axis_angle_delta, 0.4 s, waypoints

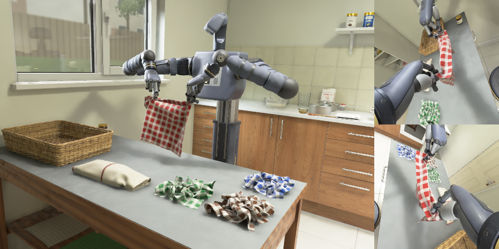R 460 -115 302, 0 0 -100, 58 82 0, 0, tips 10 50 120, 21 38 121, 6 63 124, -10 42 56, -22 42 51. L 461 120 302, 0 0 -100, -43 90 0, 0, tips 18 -64 118, 24 -70 125, 5 -35 116, -10 -42 56, -22 -42 51. Base. Camera 1525 810 463, -81 -55 -21, -57 82 4

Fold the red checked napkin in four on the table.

right position: -1.0 0.0 -1.0; gripper: 0.0; thumb: 1.0 2.5 -1.4; index: -0.3 -0.8 -0.5; middle: -0.1 -1.5 -0.6; ring: 0.0 0.0 0.0; little: 0.0 0.0 0.0
left position: -1.0 0.0 -1.0; thumb: 0.2 -2.1 -1.4; index: -0.3 2.0 -0.6; middle: 0.0 0.0 0.0; ring: 0.0 0.0 0.0; little: 0.1 0.1 0.0
base: 0.0 0.0 0.0
